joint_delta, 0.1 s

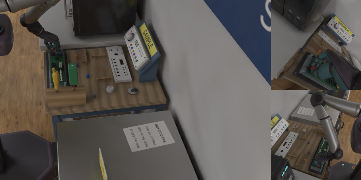R joints -6 79 42 125 45 -76 -29, 341 219 61, 0 -1 -100, 100 -7 0, 7, tips 15 34 125, 24 56 126, 6 57 126, -10 42 61, -22 40 55. Torso joints 884. Base. Camera 297 -1507 1209, 24 72 -65, 96 -27 5

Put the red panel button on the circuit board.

R498504497497495501502493t500506498i499497499m500495498r500500500l500500500 B500500500
